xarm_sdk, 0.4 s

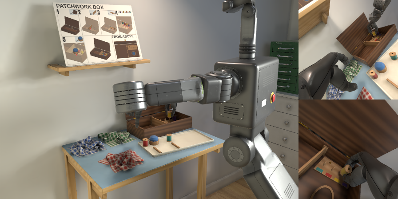R 557 -252 72, 13 -2 -99, 96 -24 13, 19, tips 15 29 124, 23 65 125, 6 61 125, -10 42 56, -22 42 51. L 462 176 172, 26 -21 -94, -73 60 -34, 73, tips 15 -2 125, 24 -90 126, 6 -91 125, -10 -40 66, -21 -39 60. Base. Camera -393 1082 604, 62 -74 -26, -77 -64 -2
right.set_servo_cartesian([556.8, -252.2, 72.3, 172.7, -0.9, 75.9])
right.set_gripper_position(170)
right.move_thumb(15.3, 29.0, 124.0)
right.move_index(23.3, 65.1, 125.2)
right.move_middle(6.2, 61.2, 125.2)
right.move_ring(-9.7, 42.5, 55.9)
right.move_little(-21.9, 41.7, 51.2)
left.set_servo_cartesian([461.7, 176.1, 171.5, -160.1, 0.0, -129.3])
left.set_gripper_position(648)
left.move_thumb(15.4, -2.4, 124.5)
left.move_index(23.8, -90.4, 125.7)
left.move_middle(6.4, -90.9, 125.3)
left.move_ring(-9.8, -40.0, 66.0)
left.move_little(-21.1, -38.7, 59.8)
base.move(0.0, 0.0, 0.0)

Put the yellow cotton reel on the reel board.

right.set_servo_cartesian([556.4, -252.3, 69.1, 172.8, -0.9, 75.8])
right.set_gripper_position(39)
right.move_thumb(16.0, 34.1, 123.0)
right.move_index(23.0, 60.5, 123.9)
right.move_middle(6.2, 60.9, 124.5)
right.move_ring(-9.8, 42.5, 56.9)
right.move_little(-20.9, 41.7, 52.2)
left.set_servo_cartesian([461.7, 176.2, 171.6, -160.1, 0.0, -129.3])
left.set_gripper_position(649)
left.move_thumb(15.5, -2.5, 124.4)
left.move_index(23.7, -90.6, 125.7)
left.move_middle(6.4, -91.3, 125.3)
left.move_ring(-9.8, -39.9, 66.0)
left.move_little(-20.8, -38.7, 59.8)
